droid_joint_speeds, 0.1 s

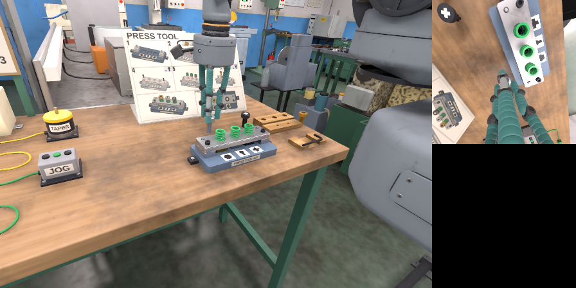R joints -51 52 45 98 -11 42 57, 559 115 91, 1 0 -100, -93 -36 -1, 28. Torso joints 843. Camera 49 396 335, 74 -45 -50, -48 -87 7

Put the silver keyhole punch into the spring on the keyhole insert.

[0.19, -0.09, -0.46, 0.52, 0.03, -0.04, -1.88, 0.85, 0.000]
